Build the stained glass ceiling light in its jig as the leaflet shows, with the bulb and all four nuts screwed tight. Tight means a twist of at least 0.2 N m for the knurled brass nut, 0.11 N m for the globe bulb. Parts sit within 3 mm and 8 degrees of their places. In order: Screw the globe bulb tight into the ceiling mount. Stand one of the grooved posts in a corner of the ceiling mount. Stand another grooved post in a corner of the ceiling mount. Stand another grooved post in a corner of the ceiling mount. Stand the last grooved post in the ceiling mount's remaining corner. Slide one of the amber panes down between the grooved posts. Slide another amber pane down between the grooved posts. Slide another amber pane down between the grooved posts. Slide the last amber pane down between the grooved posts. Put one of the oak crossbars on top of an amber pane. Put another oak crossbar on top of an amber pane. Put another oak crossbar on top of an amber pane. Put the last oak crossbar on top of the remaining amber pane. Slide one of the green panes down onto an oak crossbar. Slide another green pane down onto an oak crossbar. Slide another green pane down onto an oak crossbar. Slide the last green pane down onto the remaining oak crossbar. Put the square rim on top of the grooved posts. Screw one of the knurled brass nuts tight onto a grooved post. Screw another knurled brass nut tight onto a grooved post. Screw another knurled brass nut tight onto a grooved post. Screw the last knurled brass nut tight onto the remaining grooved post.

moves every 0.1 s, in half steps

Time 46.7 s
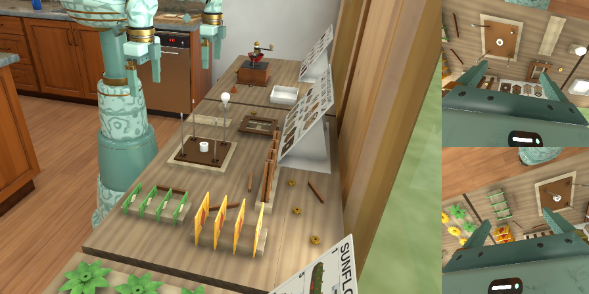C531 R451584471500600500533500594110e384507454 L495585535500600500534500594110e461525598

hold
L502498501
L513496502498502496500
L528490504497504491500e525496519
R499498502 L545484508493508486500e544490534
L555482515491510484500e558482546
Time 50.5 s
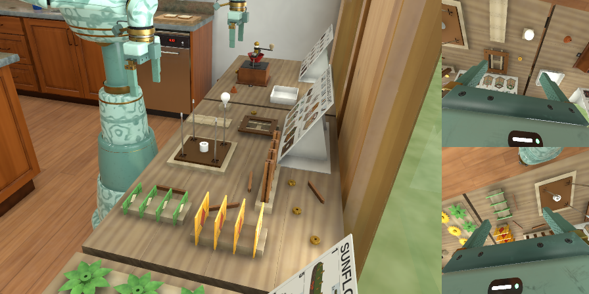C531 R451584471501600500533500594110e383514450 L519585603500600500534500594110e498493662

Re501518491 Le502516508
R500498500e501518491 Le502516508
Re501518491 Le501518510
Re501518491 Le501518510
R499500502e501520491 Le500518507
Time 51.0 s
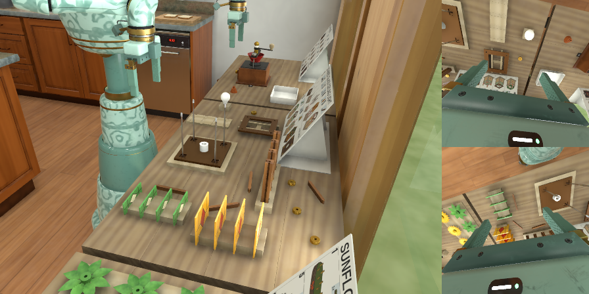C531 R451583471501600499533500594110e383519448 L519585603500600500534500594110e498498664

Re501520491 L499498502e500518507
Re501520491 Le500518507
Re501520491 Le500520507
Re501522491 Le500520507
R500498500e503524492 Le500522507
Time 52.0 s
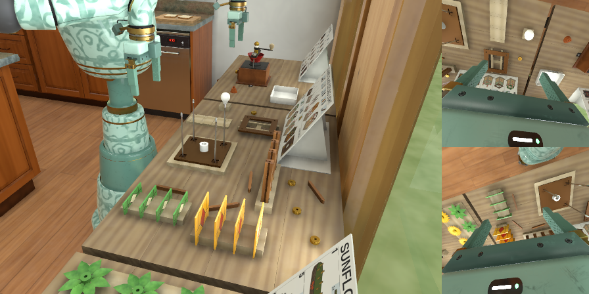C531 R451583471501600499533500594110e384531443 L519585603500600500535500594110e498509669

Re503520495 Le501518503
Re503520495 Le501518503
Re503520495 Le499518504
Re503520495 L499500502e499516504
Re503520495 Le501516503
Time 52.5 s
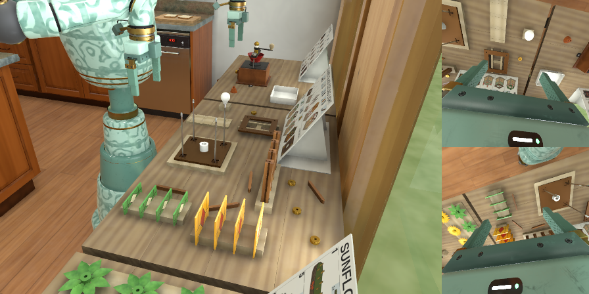C531 R451583471501600499533501594110e385536442 L519585603500600500535500594110e498514670

R499500502502500501500e503518495 Le501518503
Re505518496 Le499516502
Re505518496 Le502516501
Re505520496 Le502516501
Re505520496 Le501516503
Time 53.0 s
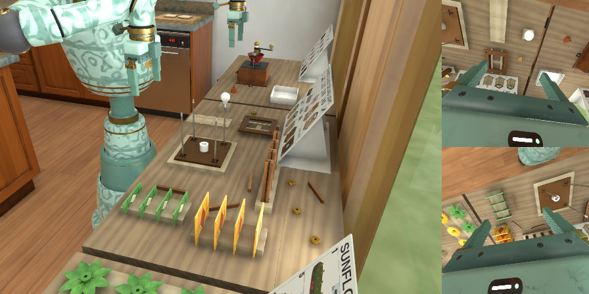C531 R451584471500600500533500594110e386541441 L519585603500600500535500594110e498518671

R500498500500500500500e505518496 Le499516502
Re505518496 Le500516500
R499500502e505518496 Le500516500
Re505518496 Le500516500
Re505518496 L497500501e500516500
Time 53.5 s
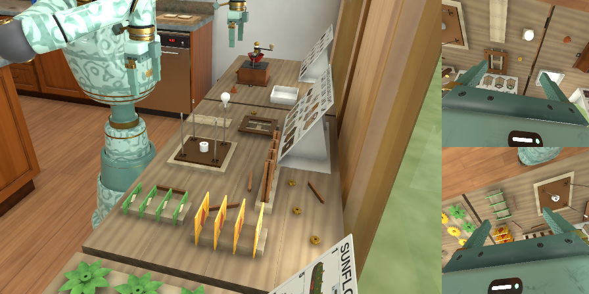C531 R451583471500600500533500594110e388546440 L519585603500600500535500594110e498523672

Re508520496 L497500501e499516502
Re508524496 Le500520500
Re508522496 Le500518500
Re509520497 Le500518500
Re508520496 Le501518498
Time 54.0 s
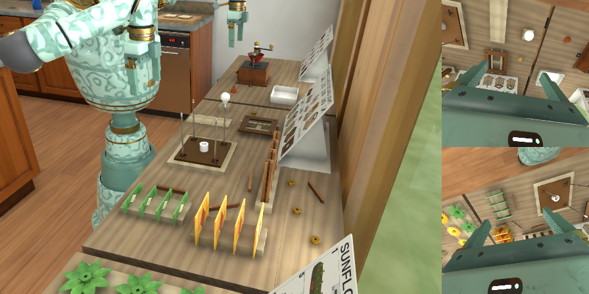C531 R451583471501600499533500594110e390552439 L519585603500600500535500594110e498528672

Re507516497 Le500514500
Re504512498 Le500512500
Re504510498 Le501508498
R499502502e504510498 Le501508498
R499502502e503508499 L500502500e499508497
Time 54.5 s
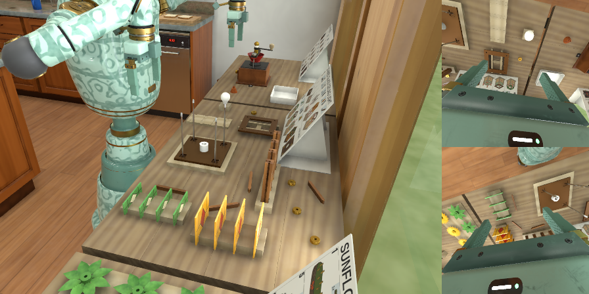C531 R451584471500600499533500594110e392555438 L519585603500600500535500594110e498531672

Re499504497
hold
hold
L497500501
hold
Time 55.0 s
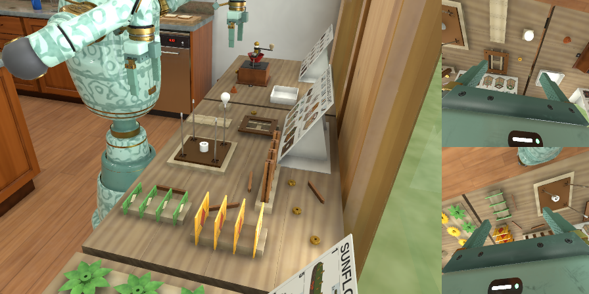C531 R451584471500600499533501594110e392555438 L519585603500600500535500594110e498532672

hold
hold
B501496503
B504486511
B507473521
B510462530
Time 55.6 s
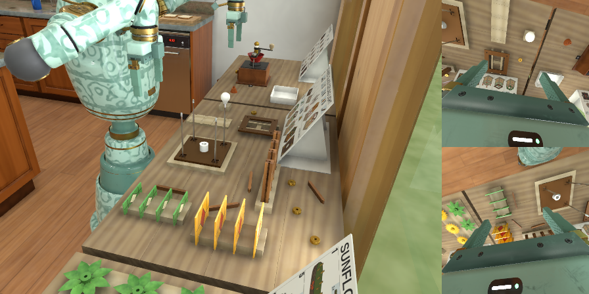C531 R454583467500600499530501595110e396555431 L518585602500600500531500595110e494532669

B513453537
B515448541
B515449541
B513453538
B511460531
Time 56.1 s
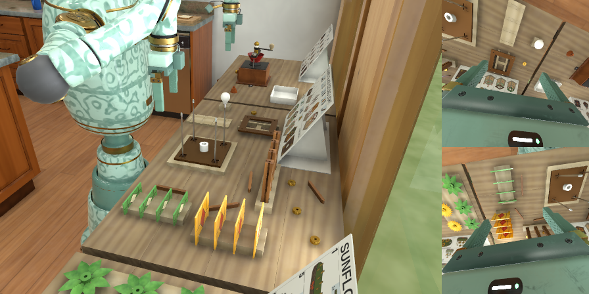C531 R469584447500600500515500599110e417555404 L512585589500600500517500599110e479532654

B508470523
B504483513
hold
hold
hold
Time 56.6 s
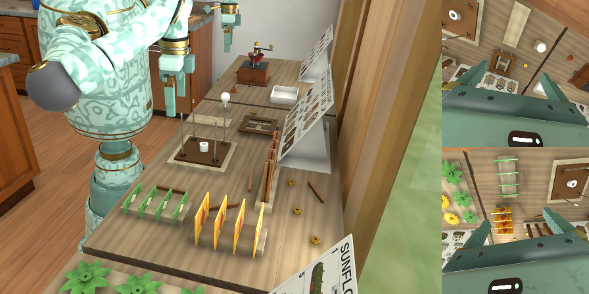C531 R474584442500600499511501599110e424555397 L511585586500600500513500599110e474532648

hold
hold
hold
hold
hold
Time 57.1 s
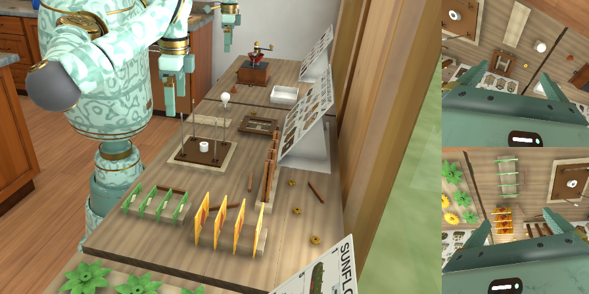C531 R474584442500600499511501599110e424555397 L511585586500600500513500599110e475532648

hold
R494510491 L500510507500496500500
R489524481e467498495 L499526519500490500493
R481548468e436490491 L500552536500488500500
R475570454 L502576552500486500482
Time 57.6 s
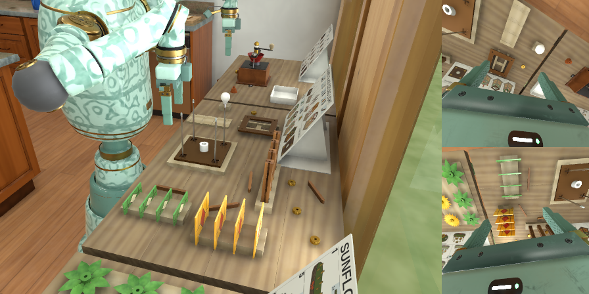C531 R472590438500600500511501599110e417554395 L511592590500600500507500600103e473535651

R471582447 L500592560500484500500
R472580448 L501598563500482500483
R481560461 L503602564500482500500
R488536478 L503602564501484498496
R495516489 L502602566501484498500
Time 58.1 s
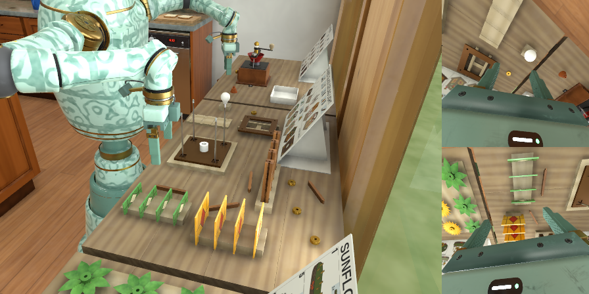C531 R466608427499600500510500599110e401548396 L511619607499600500491500600064e465549659

R498504496 L503598564498484499500
L502586554498484499500
L501568542501486498500
L501546524501490498500
L501526510
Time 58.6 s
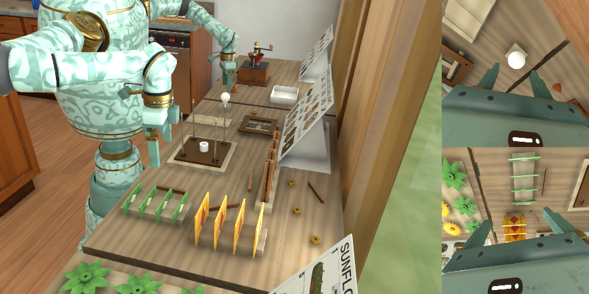C531 R465609427500600500510500599110e400548396 L512640620499600500477500597064e461556662

L502510504501498498500
L500502500
hold
hold
hold
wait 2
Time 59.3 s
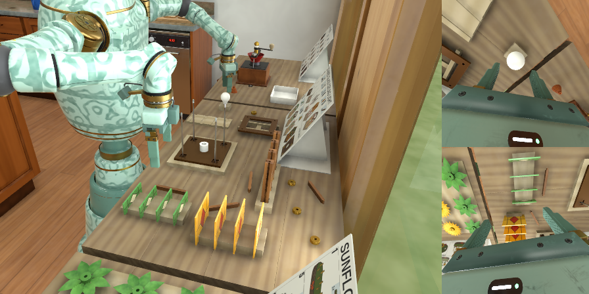C531 R465609427500600500511500599110e400548396 L512641621500600501476499597064e461557662

L494510498
L491522496497498501500
L492534497
L496542499500500500500
L500538500e512504493
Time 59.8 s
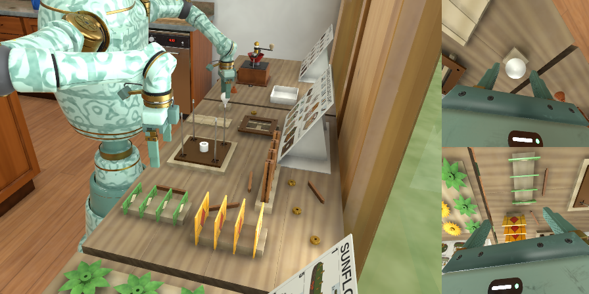C531 R465609427500600500510500599110e400548396 L510650620500600500476500597064e462559661

L500528500
L500514500
L497504501
hold
hold
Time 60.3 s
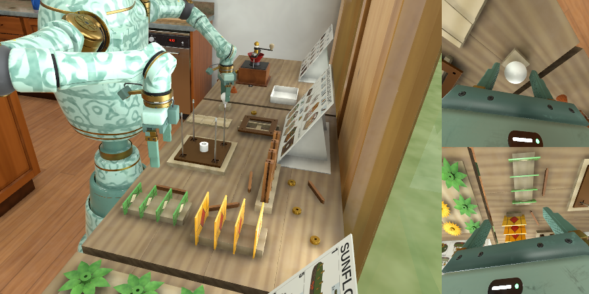C531 R465609427500600500511500599110e400548396 L510653620500600500476500597064e464560660

L500498500500500500497
hold
L500500500500500500497
L500500500500500500497
L500500500500500500497
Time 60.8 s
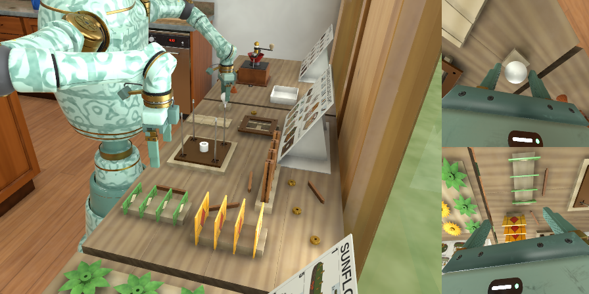C531 R465609427500600500511500599110e400548396 L510653620500600500476500597056e464560660

L500498500500500500497
L500498500500500500497
L500500500500500500497
L498500499500500500497
L498500499500500500497
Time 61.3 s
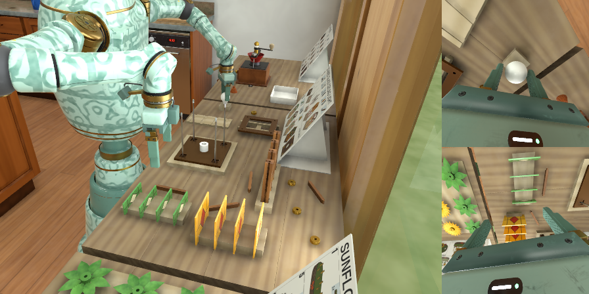C531 R465609427500600500511500599110e400548396 L510653620500600500476500597049e464560660

L499498502500500500497
L499498502500500500497
L500500500500500500497
L500500500500500500497
L500500500500500500497
hold
L500500500500500500497
hold
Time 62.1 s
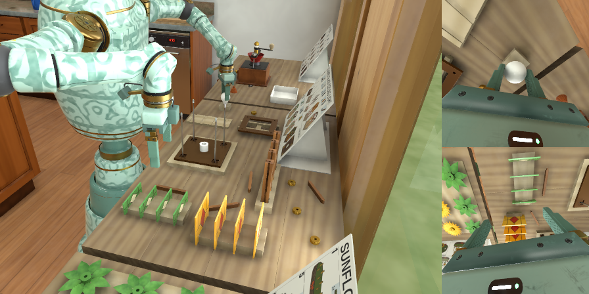C531 R465609427500600500511500599110e400548396 L510652620499600500476500597043e464560660

L500500500498500499497
hold
hold
L498484499
L498462499
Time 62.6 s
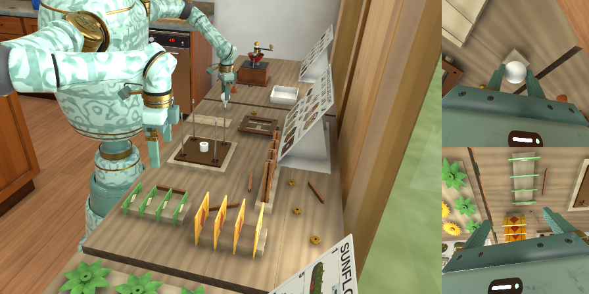C531 R465609427500600500511500599110e400548396 L510651620500600499476501597043e463559660

L498430496
L497404491502502501500
L493388474
L491386453500504500500
L487396429
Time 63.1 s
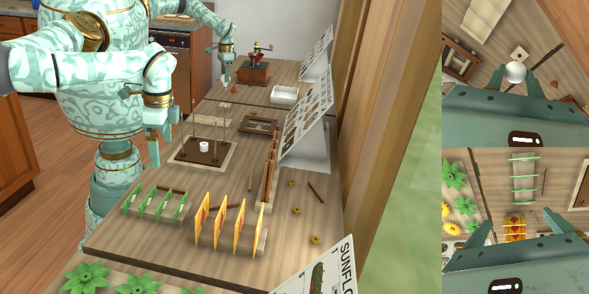C531 R465609427500600500511500599110e400548396 L509626614501600499478501597043e459552663

L482408411501504503500
L480422397501506503500e560456461
L479436387e568450449
L476448381499504502500
L474456377499506502500
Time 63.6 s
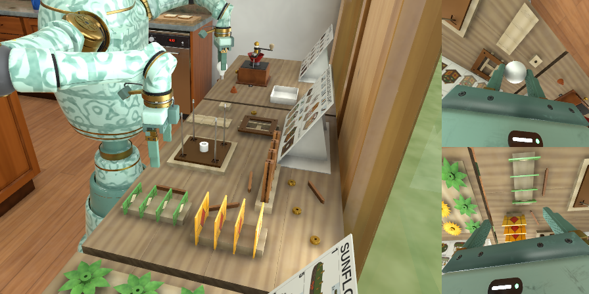C531 R465609426500600500511500599110e400548396 L504605586500600500482500598043e474541651

L474466374499506502500
L476472371498506499500
L474478370497506501500
L473484368497504501500
L473490368497504501500
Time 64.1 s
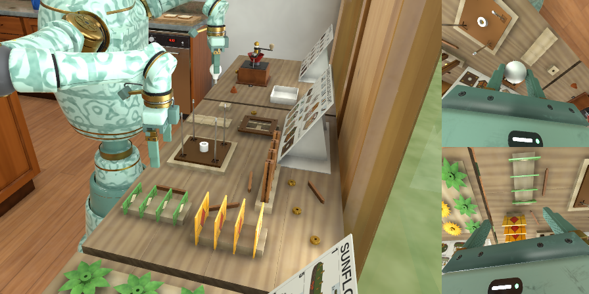C531 R465609427500600500510500599110e400548396 L497598552500600500487500599043e492530622

L473496371497506501500
L475500372497506501500
L475506380497506501500e514504379
L478510403498506499500e507512403
R499498502 L486518435498504499500e503516437
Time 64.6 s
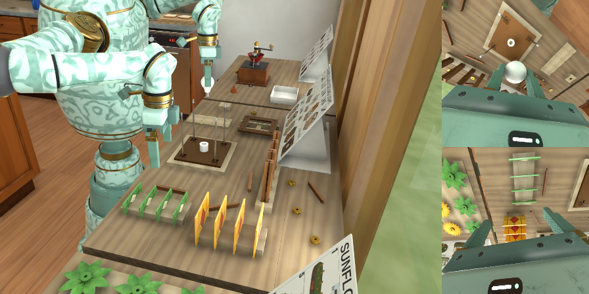C531 R465609426500600500510500599110e400548396 L491599520500600501492499600043e497528590

L493538467e507532464
L498566489497502501500
L499596497
L498616499
L500616500
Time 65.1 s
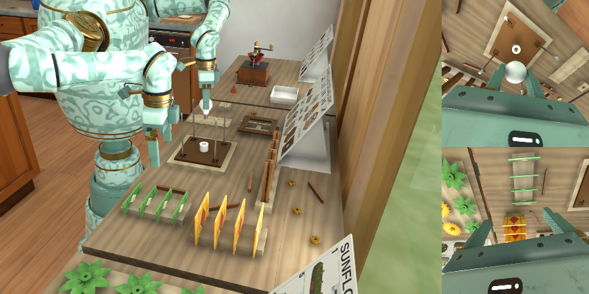C531 R465609427500600500511500599110e400547396 L490620516499600500493500600043e500543584

L500602500
L500576500
L500548500
L497522501
hold
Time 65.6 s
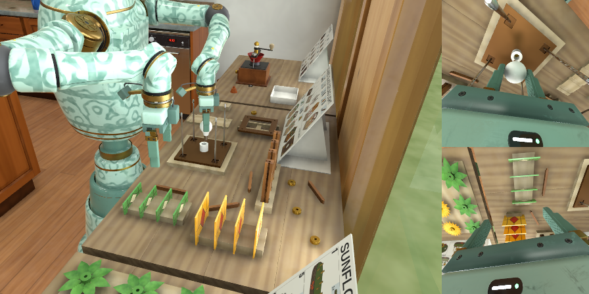C531 R465609427500600500510500599110e400547396 L490638516500600499493501600043e500555582

hold
hold
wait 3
L497502501
L494506501
L492506502
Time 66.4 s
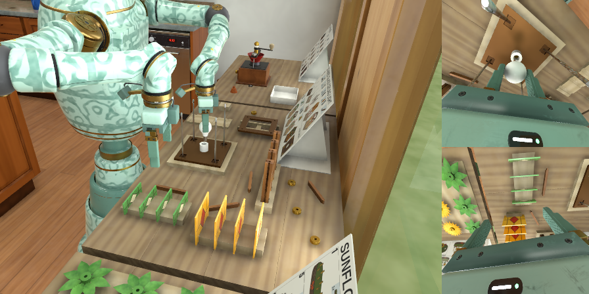C531 R465609427500600500511500599110e400547396 L489638516500600499493501600043e500556582

L493504503
L496508502
L497512501
L498512499
L500510500
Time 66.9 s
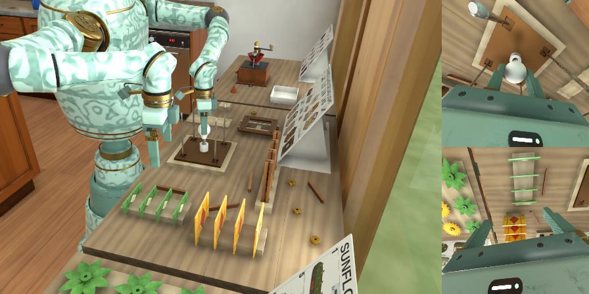C531 R465609427500600500511500599110e400547396 L488641516500600499493501600043e500557581

L500512500
L500514500
L500510500
hold
hold
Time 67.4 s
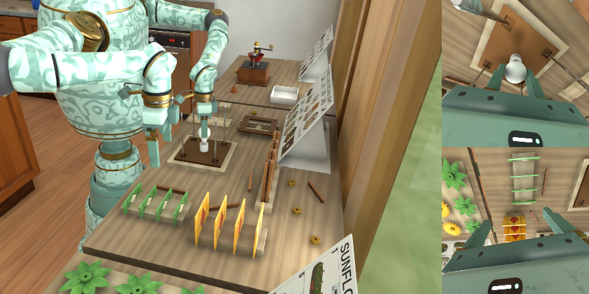C531 R465609427500600500511500599110e400547396 L488644516500600499493501600043e500559581

hold
L499502502
L499506502
L500506500
L500506500501508498500
L500506500501546498500
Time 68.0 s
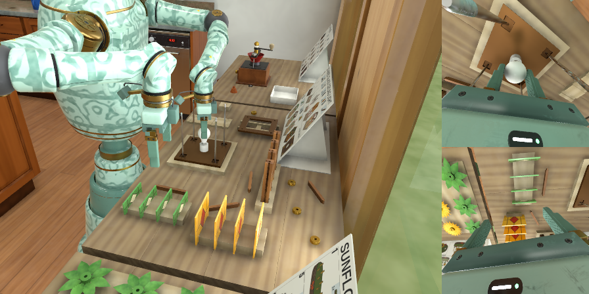C531 R465609427500600500511500599110e400547396 L488645516500600499496501600043e500560581

L502506501503588499500
L502506501503608499500e498526506
L502506501503612499500
L502506501503612499500
L500506500503612499500
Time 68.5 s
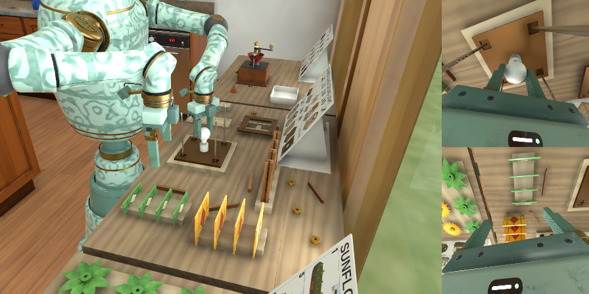C531 R465609427500600500510500599110e400548396 L488645516499600499573501569043e499565583

L500506500503610499500
L500506500503612499500
L500506500504612498500
L500506500504610498500
L500506500503612499500
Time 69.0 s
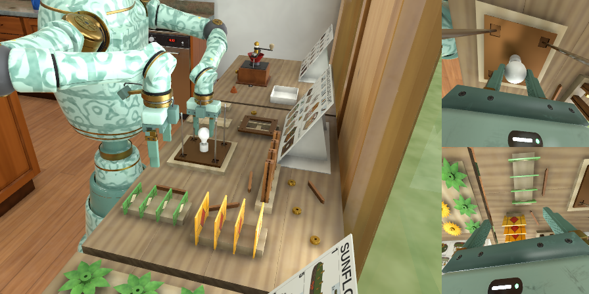C531 R465609427500600500511500599110e400548396 L488645516500600501592501461043e499569584

L500506500500612500500e494528506
L500506500500612500500
L500506500503612499500
L500506500503610499500
L499506502503612499500
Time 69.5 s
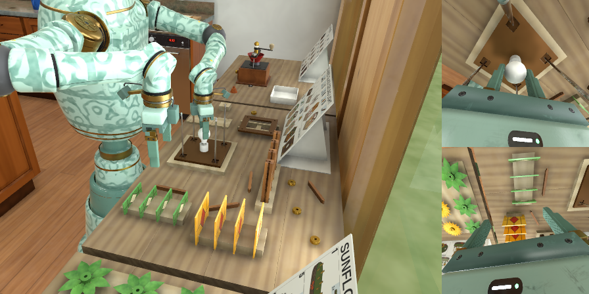C531 R465609427500600500511500599110e400548396 L489645516501600501510501401043e497574585

L499504502503612499500
L499504502503614499500
L499504502503612499500
L499504502504612501500
L499504502504610501500e492522502
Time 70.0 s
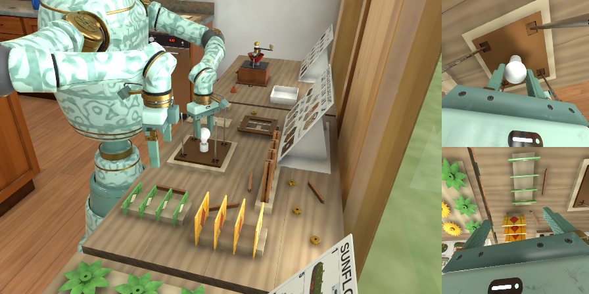C531 R465609427500600500511500599110e400548396 L489645516501600500418500443043e496578586

L499504502503610499500
L499504502503612499500
L499504502503604499500
L499504502501564498500
L499504502501524498500
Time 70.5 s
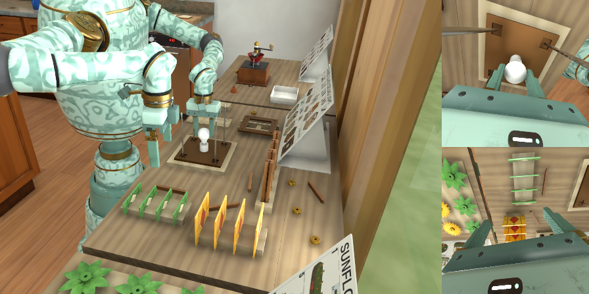C531 R465609427500600500511500599110e400548396 L488646516501600499404501529043e495582587

hold
hold
L499504502500500500514
hold
hold
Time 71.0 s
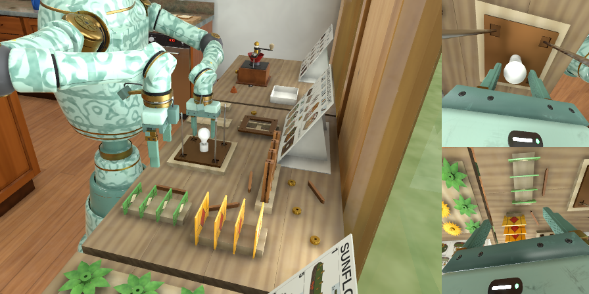C531 R465609427500600500510500599110e400548396 L488646516500600500405501531057e495582587

hold
L500498500500492500500
L502498501500452500500
L502500501498410499500
L500500500498392499500
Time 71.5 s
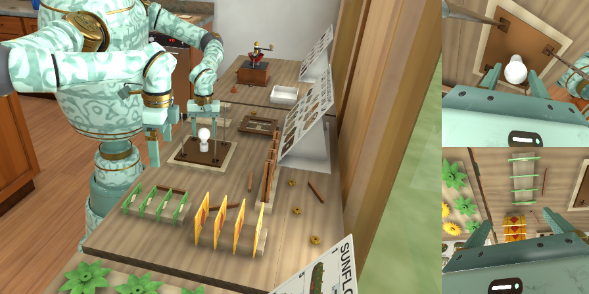C531 R465609427500600500511500599110e400548396 L489646516501600500400501496057e495581587

L498498499497390501500
L499498502497390501500
L499500502498390499500
L500500500498390499500
L498498499497390501500
